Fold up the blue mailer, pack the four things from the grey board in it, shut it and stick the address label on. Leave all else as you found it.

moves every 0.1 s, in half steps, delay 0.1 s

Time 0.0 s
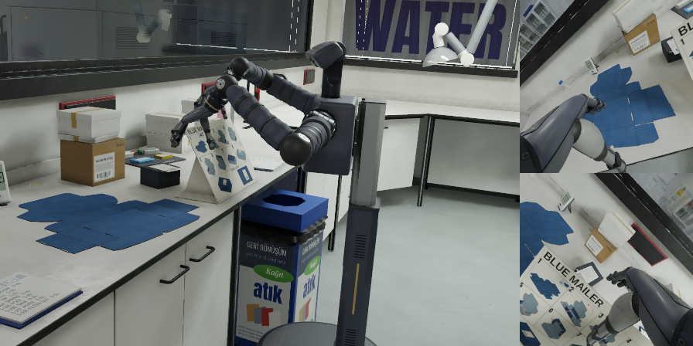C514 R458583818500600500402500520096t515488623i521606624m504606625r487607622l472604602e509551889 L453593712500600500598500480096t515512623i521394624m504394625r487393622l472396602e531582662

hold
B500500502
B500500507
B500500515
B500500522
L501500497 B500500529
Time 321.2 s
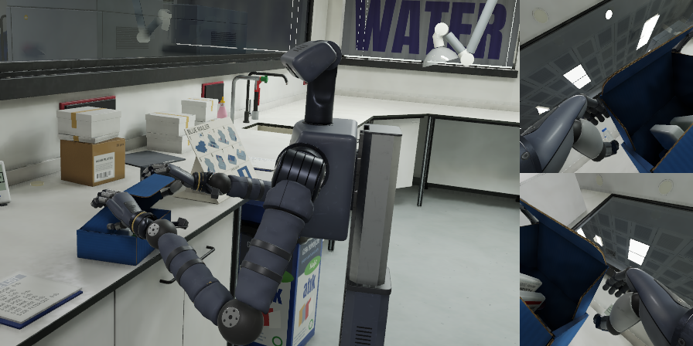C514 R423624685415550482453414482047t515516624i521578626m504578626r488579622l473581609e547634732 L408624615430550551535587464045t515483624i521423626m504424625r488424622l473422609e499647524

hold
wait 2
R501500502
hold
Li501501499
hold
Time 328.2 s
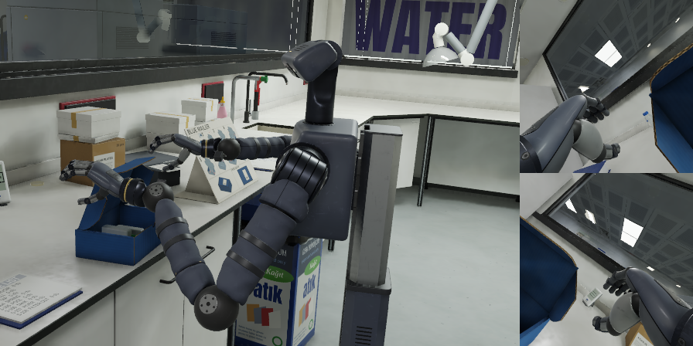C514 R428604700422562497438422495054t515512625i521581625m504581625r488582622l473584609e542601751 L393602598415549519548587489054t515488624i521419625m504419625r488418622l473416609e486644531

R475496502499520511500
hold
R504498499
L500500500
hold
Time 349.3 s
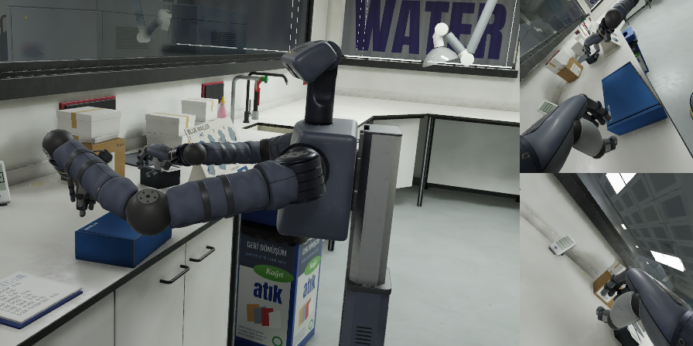C514 R412618724455575548431437534022t516532623i521564625m504573625r488567622l473569609e514602744 L396617607501600508492509401030t515475624i521431625m504431625r488430622l473428609e450594532

R470506617515536501500t499495501i500503501e480502490
R468506617515536501500t500501499i500500499m501500500e472504486
R468506617516536503500t500499500i500500499m500497500e464506480
R469506619514536504500e459506475
R472508616513534502500e453504471
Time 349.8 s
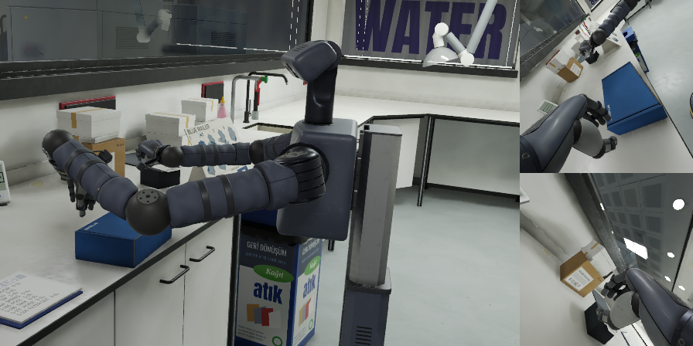C514 R405619758474566570446430547024t515528624i521566625m504568625r488567622l473569609e508602741 L396617606501600508492509401030t515475624i521431625m504431625r488430622l473428609e450594532

R489516602515530501500e465506476
R511524587515524501500e481510485
R535534569515518501500e501514497
R551542555516514499500 L502498499
R559544553516514499500
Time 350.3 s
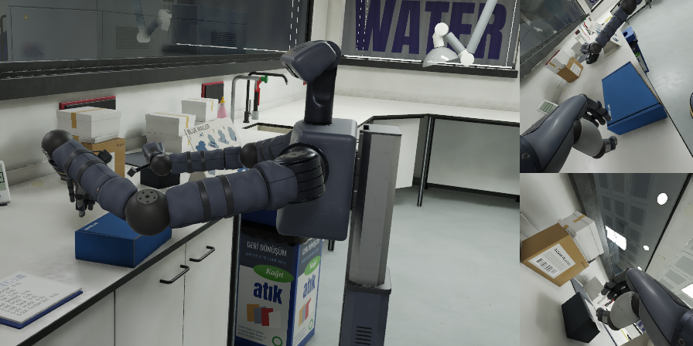C514 R408625783492556583458423548024t515527624i521566625m504566625r488567622l473569609e502604737 L396617606501600509492509401030t515475624i521431625m504431625r488430622l473428609e450594532

R559544553515514500500
R557544553515514500500
R553542548513512500500
R533524530508506499500
R511508509
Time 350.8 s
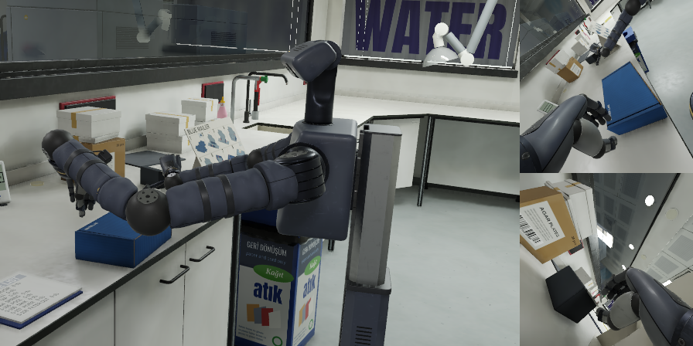C514 R424637797503545589463417542024t515527624i521566625m504566625r488567622l473569609e508609738 L396617606501600509492509401030t515475624i521431625m504431625r488430622l473428609e450594532

hold
hold
hold
hold
R503498501
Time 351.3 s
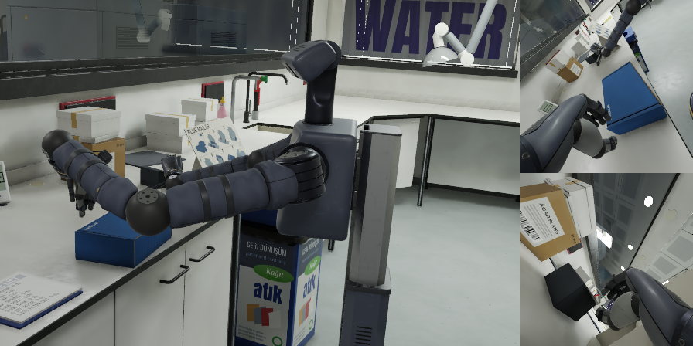C514 R424637798503544590463417542024t515527624i521566625m504566625r488567622l473569609e509610738 L396617606501600509492509401030t515475624i521431625m504431625r488430622l473428609e450594532

hold
R503500501
hold
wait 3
Re505516494
Re507530489
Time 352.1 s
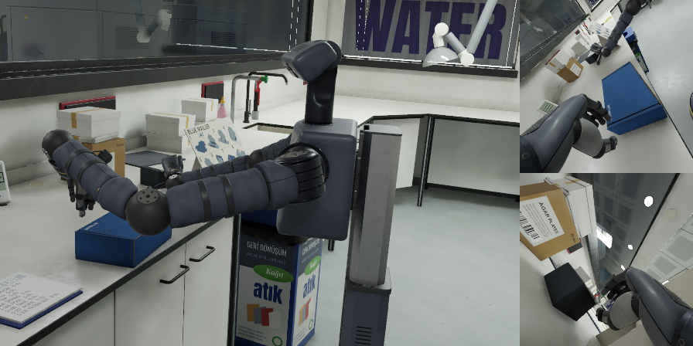C514 R424637798503544590463417542024t515527624i521566625m504566625r488567622l473569609e509610738 L396617606501600509492509401030t515475624i521431625m504431625r488430622l473428609e450594532

Re508534487
R500498500e508534485
Re505534484
Re505534482
Re503534478
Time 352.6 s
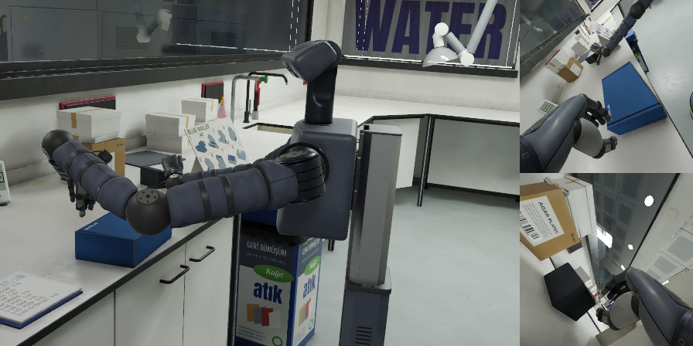C514 R424637798503544590463417542024t515527624i521566625m504566625r488567622l473569609e511618735 L396617606501600509492509401030t515475624i521431625m504431625r488430622l473428609e450594532

Re503534476
Re500534475
R502500499e500534473 L501500502
Re497532470 L500498500
Re494530468
